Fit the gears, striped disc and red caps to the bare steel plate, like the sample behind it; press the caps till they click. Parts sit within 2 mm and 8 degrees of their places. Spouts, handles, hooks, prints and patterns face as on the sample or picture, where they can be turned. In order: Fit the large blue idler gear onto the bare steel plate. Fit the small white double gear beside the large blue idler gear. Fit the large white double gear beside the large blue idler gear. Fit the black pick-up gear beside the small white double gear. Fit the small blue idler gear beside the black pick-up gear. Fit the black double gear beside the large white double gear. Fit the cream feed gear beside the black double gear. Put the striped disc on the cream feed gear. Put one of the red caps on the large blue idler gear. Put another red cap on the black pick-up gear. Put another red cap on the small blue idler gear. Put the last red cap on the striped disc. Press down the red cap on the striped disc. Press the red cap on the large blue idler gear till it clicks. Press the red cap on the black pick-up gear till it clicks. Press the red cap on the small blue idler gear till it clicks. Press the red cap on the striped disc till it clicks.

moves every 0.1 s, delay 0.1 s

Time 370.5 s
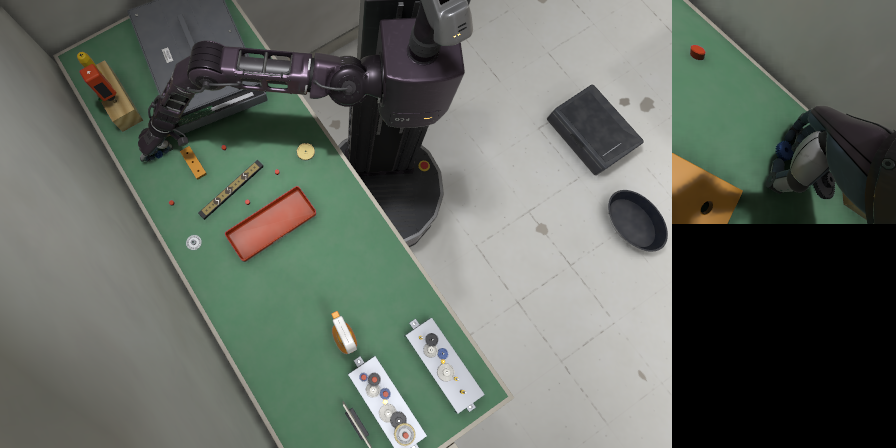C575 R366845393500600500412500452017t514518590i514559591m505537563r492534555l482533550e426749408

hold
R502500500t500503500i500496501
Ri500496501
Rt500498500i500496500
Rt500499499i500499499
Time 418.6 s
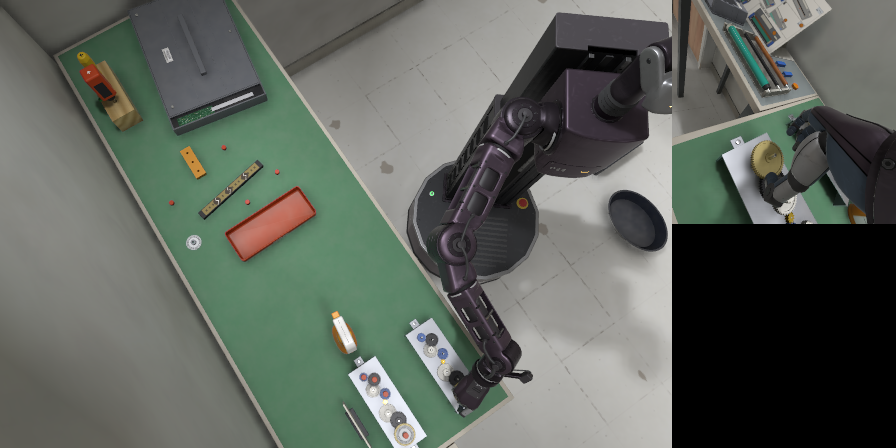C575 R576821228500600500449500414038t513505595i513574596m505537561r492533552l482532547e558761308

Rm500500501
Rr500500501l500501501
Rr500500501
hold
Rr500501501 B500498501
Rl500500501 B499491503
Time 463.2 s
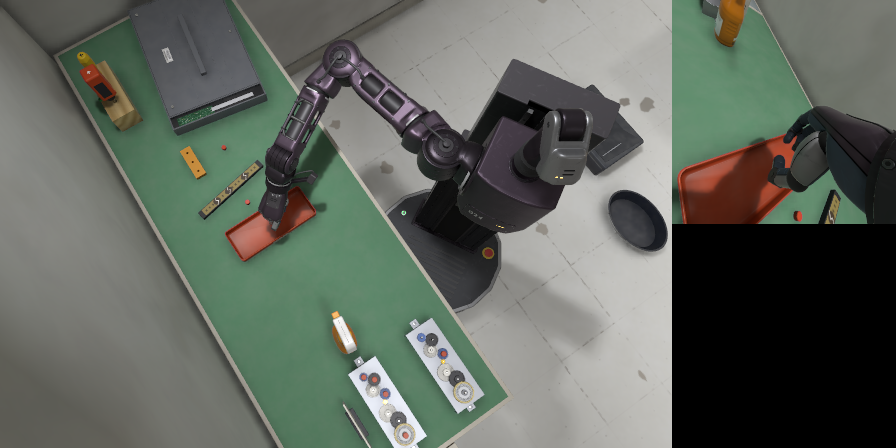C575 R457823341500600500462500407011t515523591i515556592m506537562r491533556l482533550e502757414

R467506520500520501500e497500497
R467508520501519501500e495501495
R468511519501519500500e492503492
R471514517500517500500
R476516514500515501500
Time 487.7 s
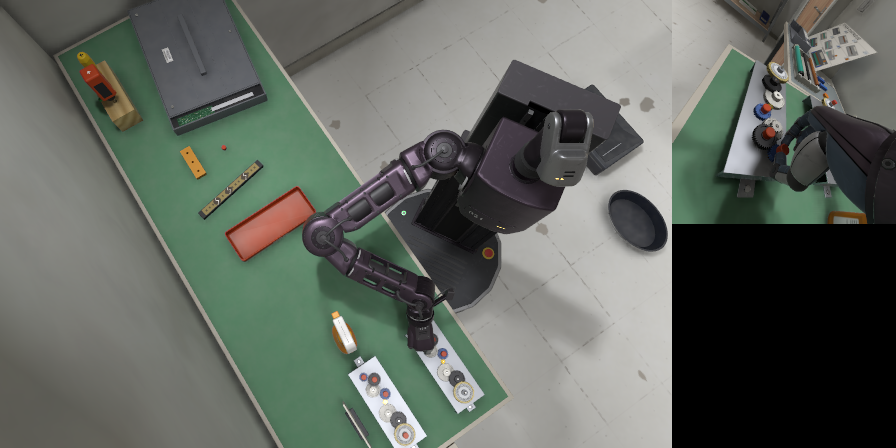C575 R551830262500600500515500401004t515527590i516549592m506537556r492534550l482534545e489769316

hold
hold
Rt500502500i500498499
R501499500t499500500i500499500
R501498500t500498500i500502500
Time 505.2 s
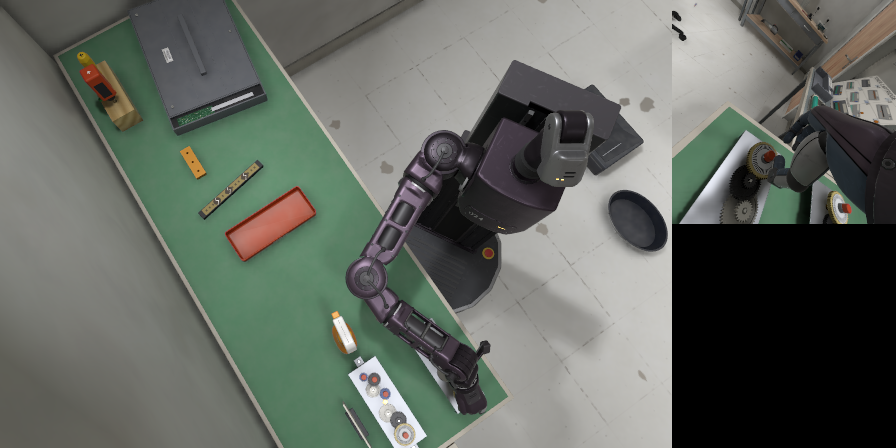C575 R576819228500600500548500413012t515523590i514556592m505537562r492534555l482532549e513770292

Rt536528496i500540505m498522538r498506527l500500513
Rt537542484i503555492m498565538r494539545l494517534
Rt519548473i506544485m499589508r491577528l485553532
Rt500541472i507522488r492578502l484566511
Rt490526483i506508493r499549485l488554489
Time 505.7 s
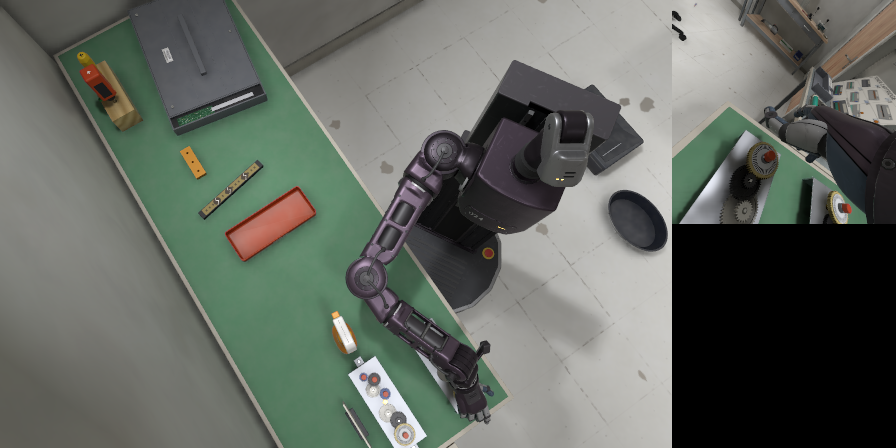C575 R576819228500600500548500413031t558569574i517614587m503610600r484587602l473563588e513770292

Rt492510494i503500501m500507494l496524486
Rt496496504i497482514m500483512r502496503
Rt495482511i493454524m500442516r503463514l502484510
Rt487471511i494433518m501417489r506427498l509449509
Rt476463503i497441506m502432465r506428467l514435485
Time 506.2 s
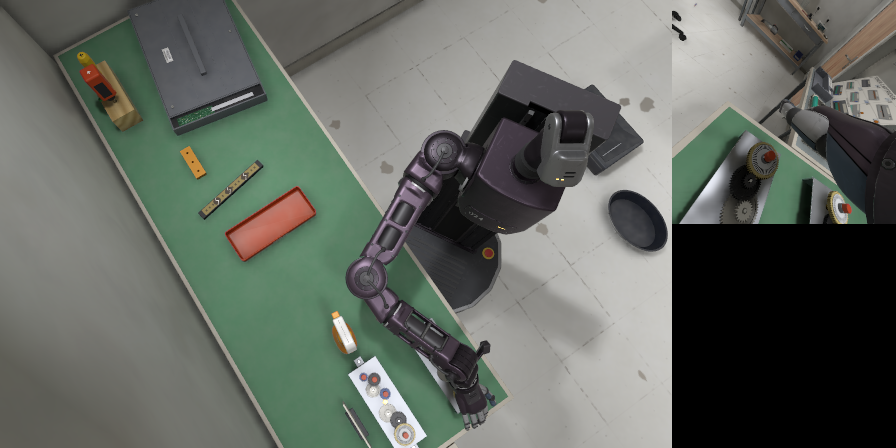C575 R576819228500600500548500413001t546576571i516589604m503588606r486594599l467592581e513770292

Rt476468495i500464498m502467462r504456455l512451466
Rt483481494l508481468
Rt492491497i500495499m500498494
Rt497497499i500497499m500499496r500500497l501500496
R501500501498500498500t499498499
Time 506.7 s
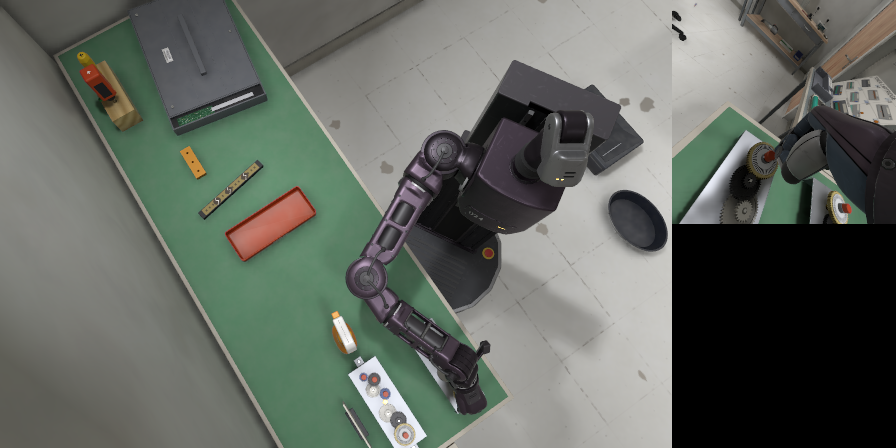C575 R576819228500600500548500413000t520540569i514542605m505537566r492534556l481532551e513770292

R500500503494499495500t499498499i500499500
R498500504492497492500t498498499l500500499
R498500504491497491500
R498501503491497490500
R499501503491497490500
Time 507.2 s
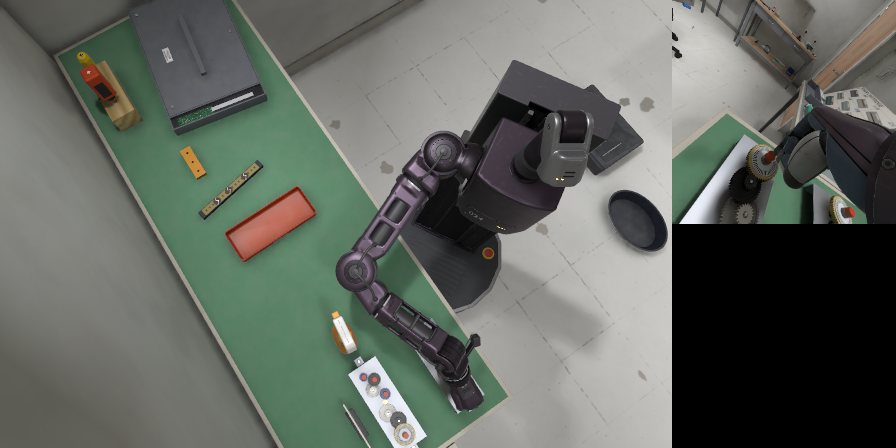C575 R575819229511599489550485415000t518537568i514540605m505536563r492534556l481532550e508774297

R499502503493497493500
R500503502496498496500
R501504501
R502505500
R502506500
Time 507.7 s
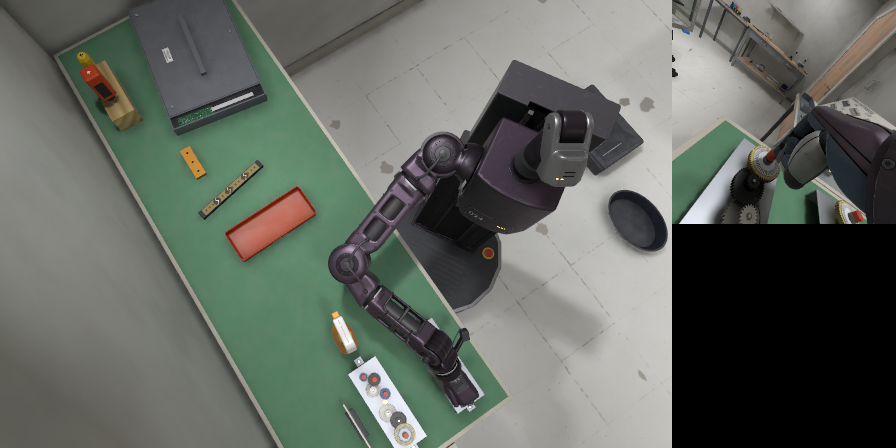C575 R575820229521596481551473419000t518537568i514540605m505536563r492534556l481532550e504779302

R501508500
R501510500
R501513500
R501515500
hold
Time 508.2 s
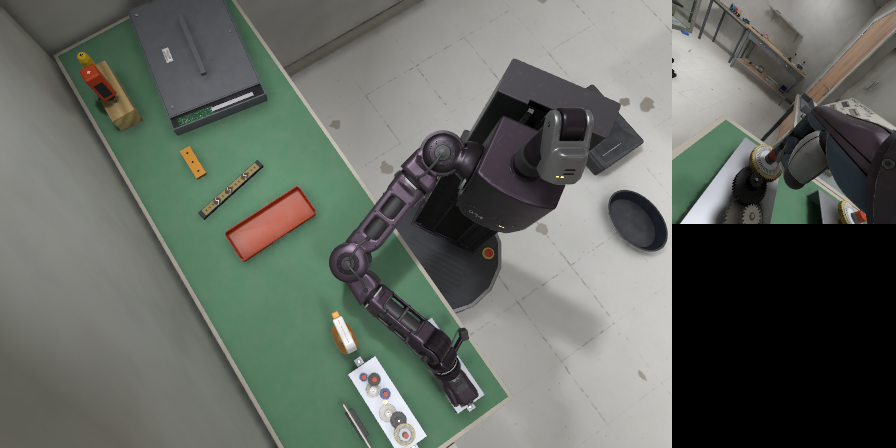C575 R575821229522595480551471419000t518537568i514540605m505536563r492534556l481532550e505781302

hold
hold
hold
Ri500501500
hold
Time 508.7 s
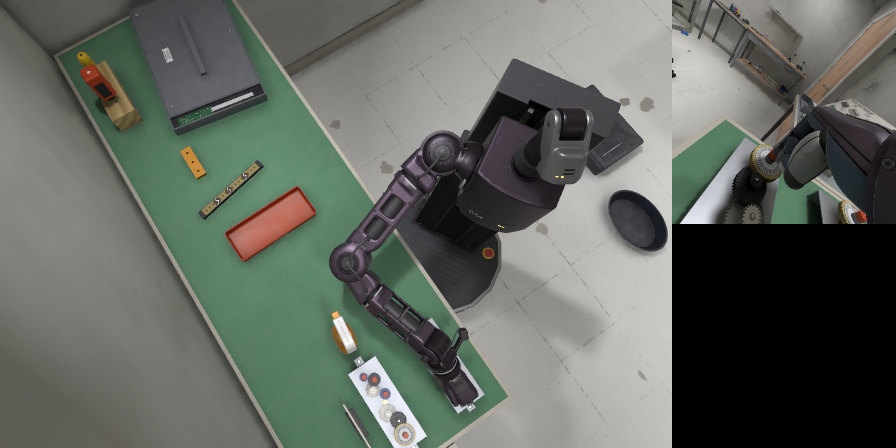C575 R575822229522595480551471419000t518537568i514540605m505536563r492534556l481532550e505781302

hold
R501507500i500501500
R501497501i500501500
R498493506i500501500
R495490513
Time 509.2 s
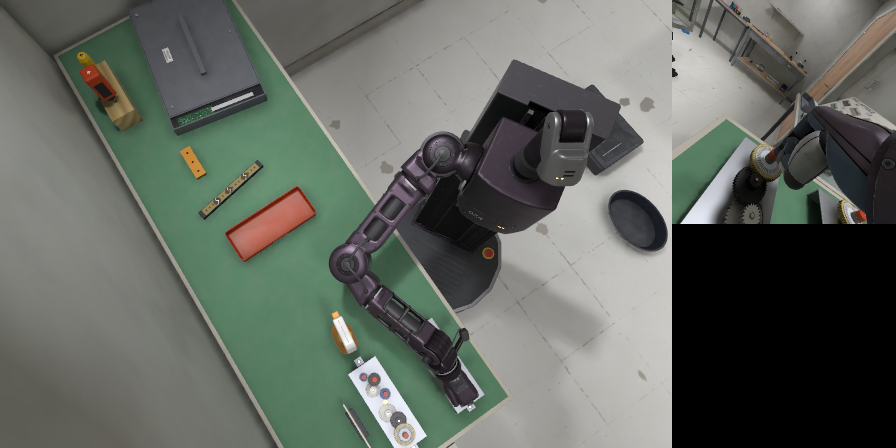C575 R575821230521596481551473419000t518537568i515539604m505536563r492534556l481532550e505780302

R488493527i500501500
R483500539i500501500e475501529
R480506545i500501500e473503536
R481508544i499503501
R487513532
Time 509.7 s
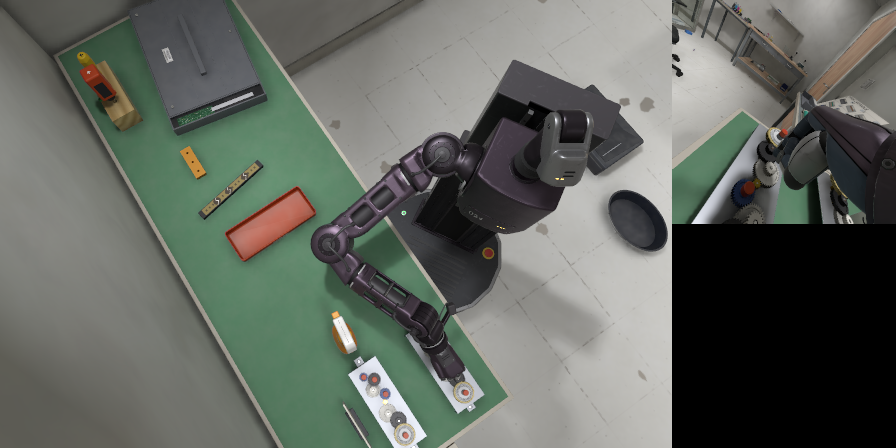C575 R567820246521596481551473419000t518536568i515538604m505536563r492534556l481532550e494780313

R495518516
R500516504i500501500
R501510500i500501500
R501506500
R501505500i500501501
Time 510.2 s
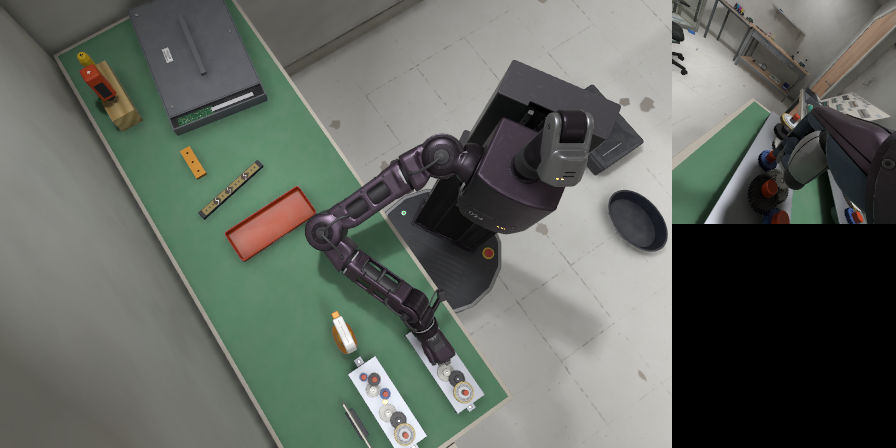C575 R564827253521596482551473419000t518537568i515538604m505536563r492534556l481532550e491784322

R501506500
R501508500
R501511500i499502501
R501514500i500501500
R500515500i499502501
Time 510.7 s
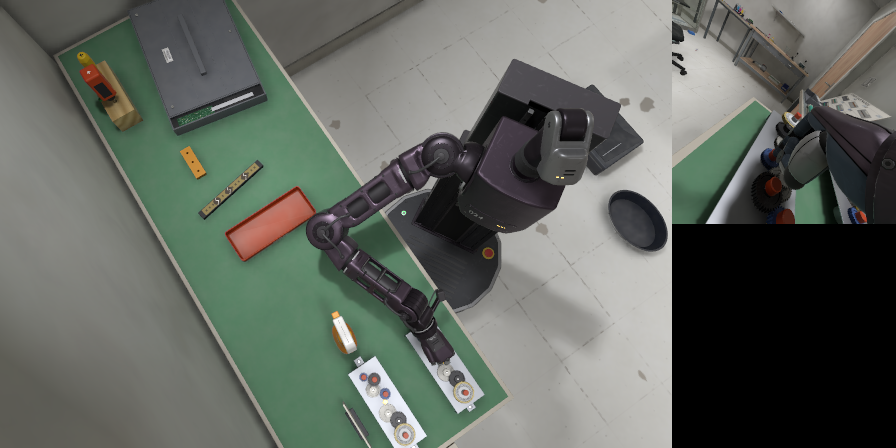C575 R564828253521596480551472419000t518537568i515537604m505536563r492534556l481532550e491786322

hold
Ri499506502
hold
Ri499506502
R501511499i499507502
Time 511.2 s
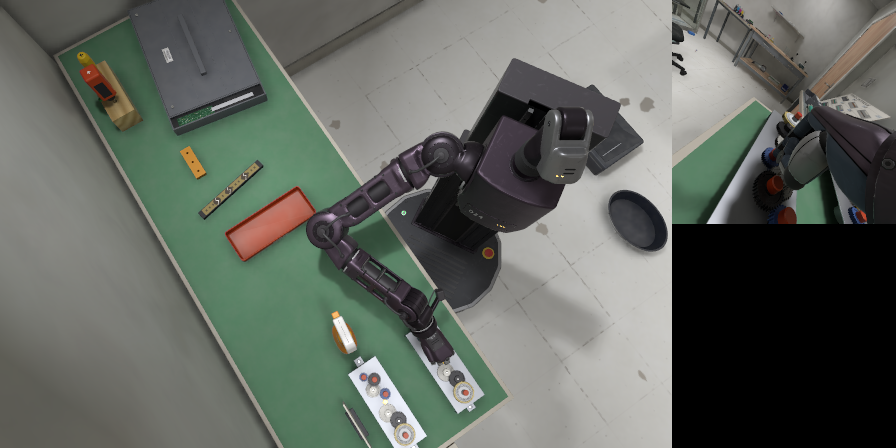C575 R564829253522596480551471419000t518536568i515537604m505536563r492534556l481532550e491786323

R500502499i499505502
R500493499
R500484500i499505502
R497481506i500501500
R488487517i500498499
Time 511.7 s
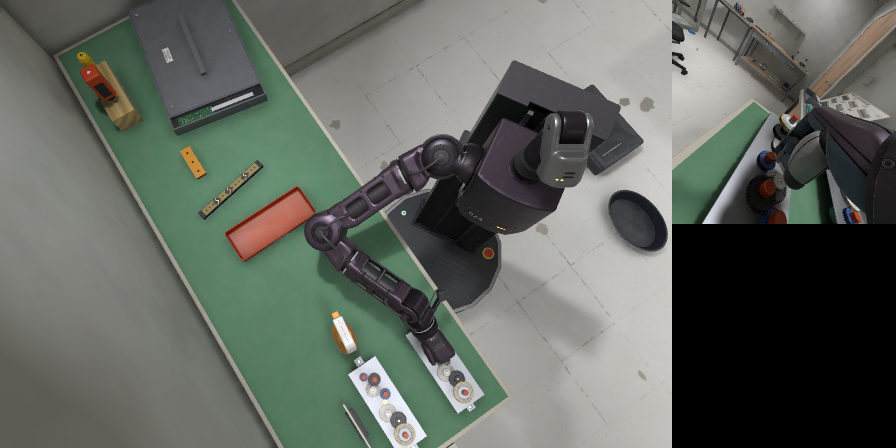C575 R563825253521596482551473419000t518537568i514543605m505536563r492534556l481532550e491784322

R483495523
R486501520
R492505512i500501501
R498507505
R500506501
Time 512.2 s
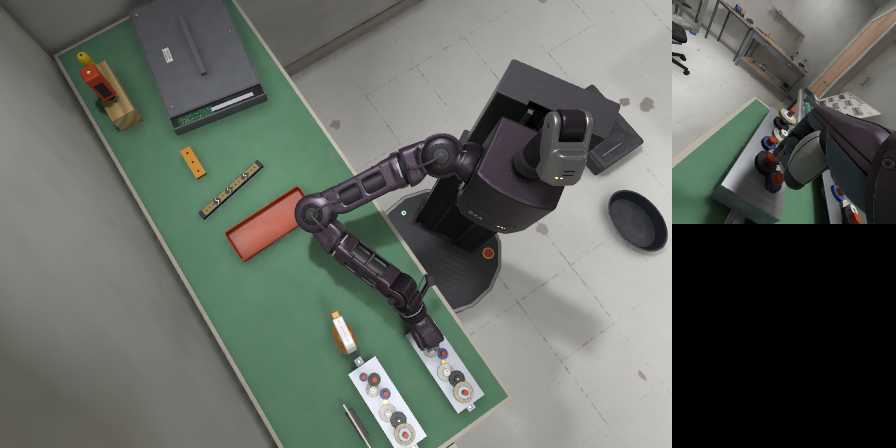C575 R557824261521596481551473419000t518537568i515539604m505536563r492534556l481532550e485781332

R501505500
R501505500i500501500
R502507500
R502509500e501502499
R501512500i499503501
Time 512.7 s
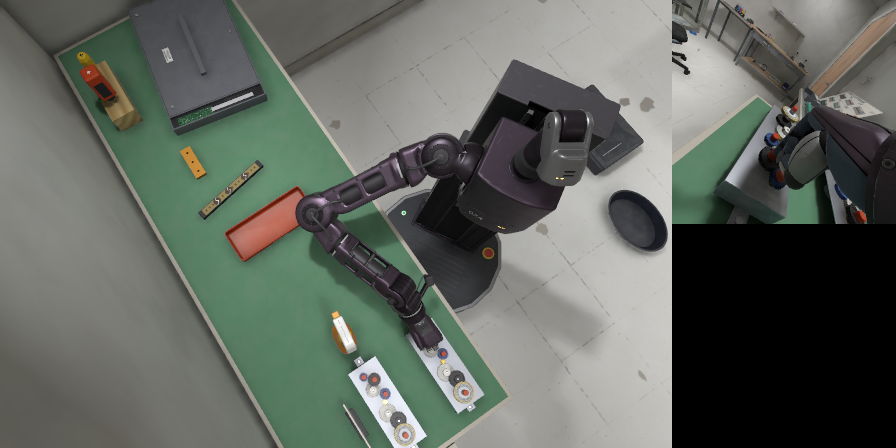C575 R557826261521596481551472419000t518537568i515539604m505536563r492534556l481532550e486782332

R501515500
hold
hold
R500504499i499502501
R499495500
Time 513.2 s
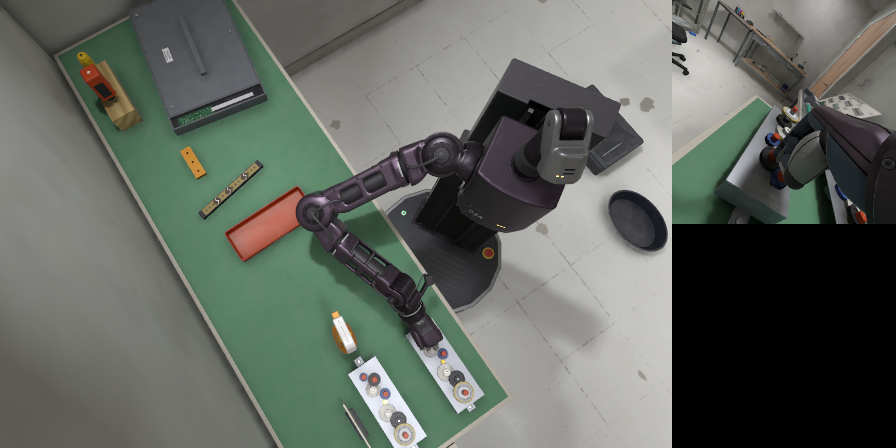C575 R557826262521596480552472419000t518537568i515539604m505536563r492534556l481532550e486782332

R494490500
R488488502
R485494504
R486502504
R492506502
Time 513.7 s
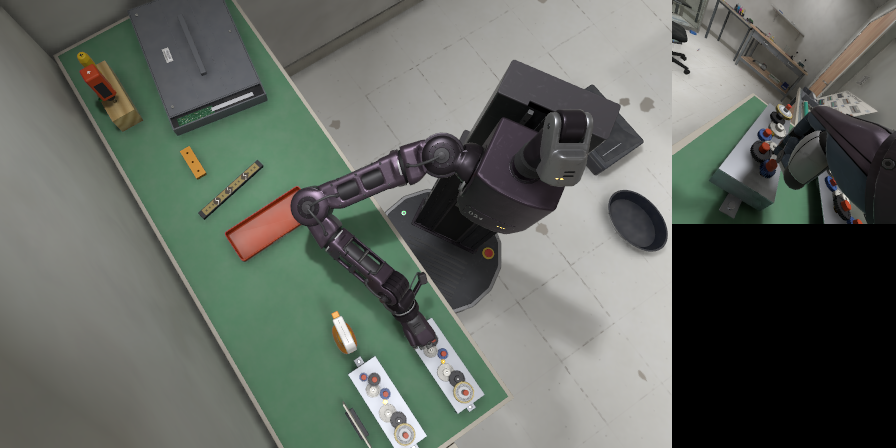C575 R552823262521596481551473419000t518537568i514541605m505536563r492534556l481532550e483778335

R498505500
R501505500
R502505500
R501507500
R501509500
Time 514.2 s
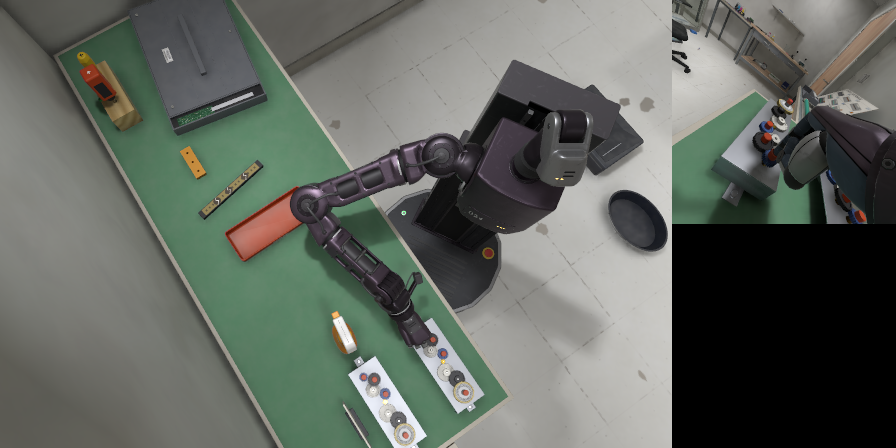C575 R550826263521596481551473419000t518537568i514541605m505536563r492534556l481532550e483778336

R501512500i500499500
R501515500
hold
hold
Ri500499500
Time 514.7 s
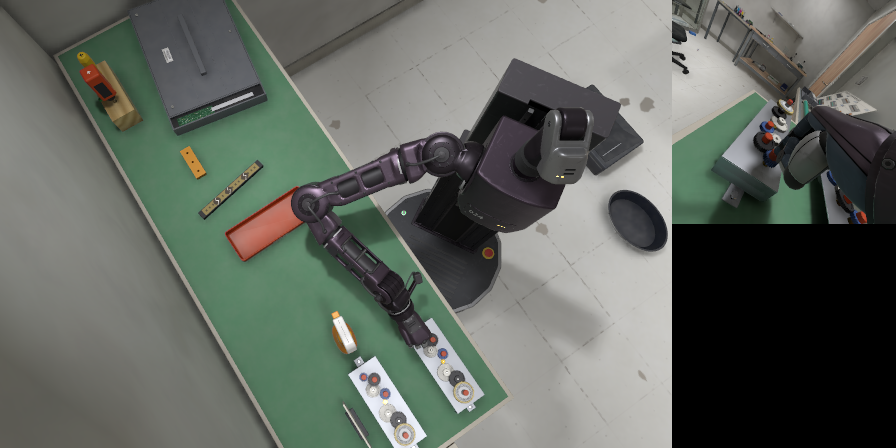C575 R550826263522596480551471419000t518537568i514541605m505536563r492534556l481532550e483779336

hold
hold
R500514500i500498499
hold
hold
R500514500i500499500
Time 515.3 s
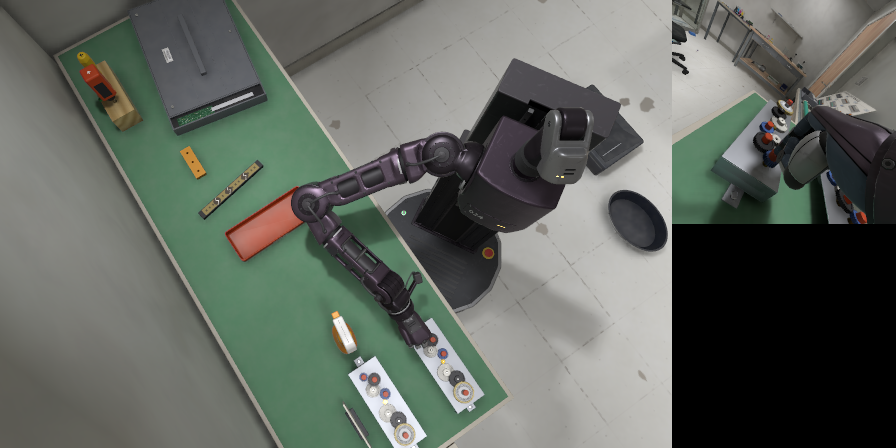C575 R550826263522595479551471419000t518537568i514541605m505536563r492534556l481532550e483779337

Ri500500501
Ri500499500
Ri501497499
hold
hold
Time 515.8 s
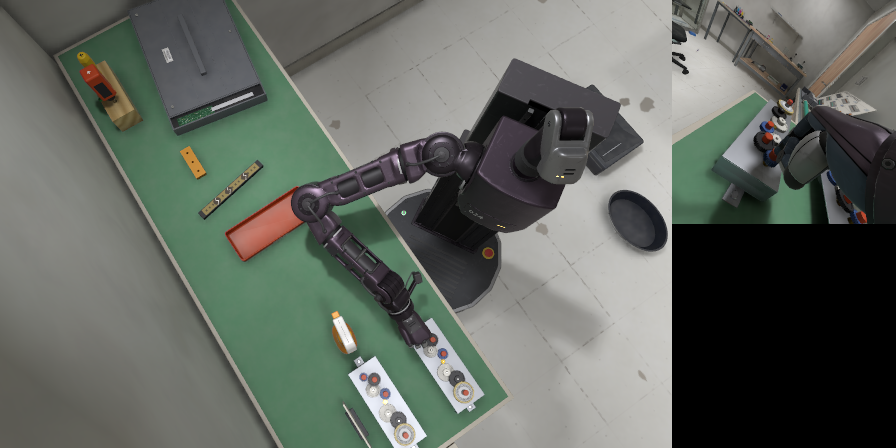C575 R550826263522595479551471419000t518537568i514541605m505536563r492534556l481532550e483779337

Ri500497499
hold
Ri500496499
R500513500
R500505500
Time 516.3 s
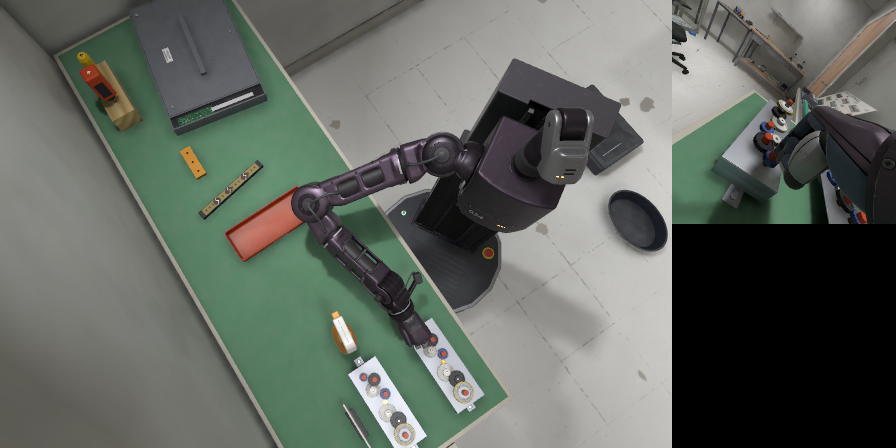C575 R550826263522595479551471419000t518537568i514541605m505536563r492534556l481532550e483779337

R500495500
R502479496
R506464491i500498499
R510466486i500502501
R511475483
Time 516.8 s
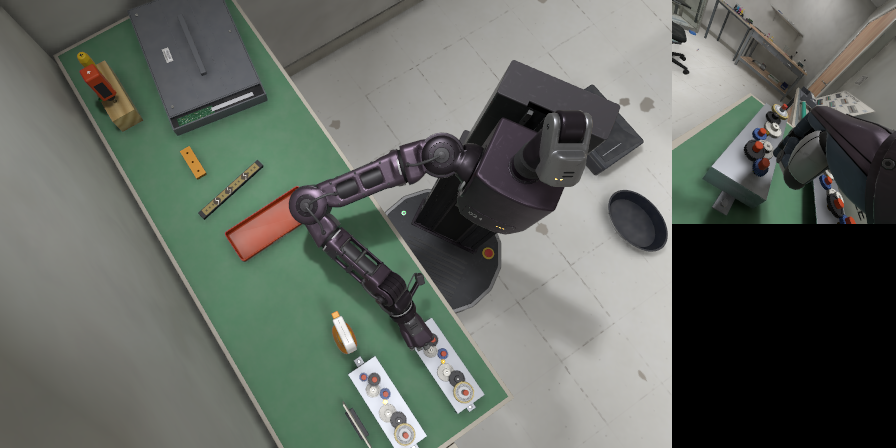C575 R551819261521596481551473419000t518537568i515537604m505536563r492534556l481532550e482775334

R509485484e504489482
R507492489
R504496494
R503497497
R502498498
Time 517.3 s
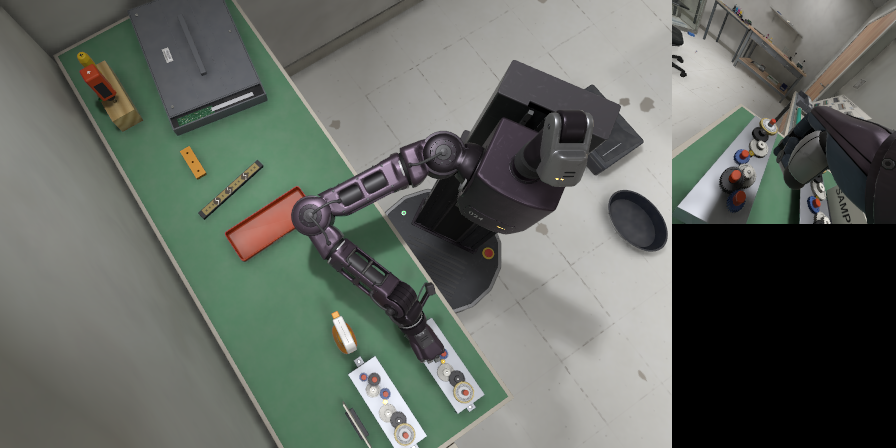C575 R555811254521596482551473418000t518537568i515540605m505536563r492534556l481532550e484770326

hold
hold
hold
R506502494
R512504487
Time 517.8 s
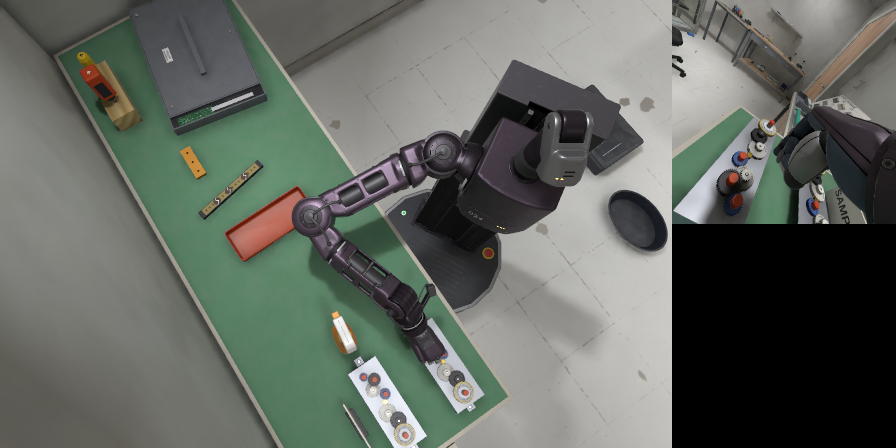C575 R555810254521596482551473419000t518537568i515540605m505536563r492534556l481532550e484770326

R520507478
R524508472
R527509469
R527509468
R527509469
